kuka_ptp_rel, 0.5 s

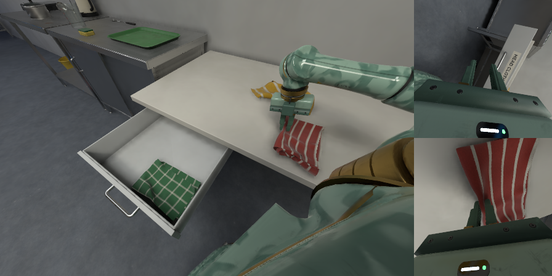R joints 113 98 -97 122 137 -131 -41, 339 -482 834, -23 -9 -97, -89 -38 24, 11. L joints 33 98 -78 123 -112 -25 89, 379 338 703, 62 -57 -54, 40 -37 84, 32. Torso joints 168. Base. Head -35 50. Camera 211 -44 1194, 53 -37 -77, -57 -82 0

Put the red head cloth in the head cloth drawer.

R: PTP_REL {A1 -2.51, A2 -16.30, A3 1.06, A4 -10.49, A5 4.57, A6 -3.56, A7 6.59}
R: GRIP(6.8)
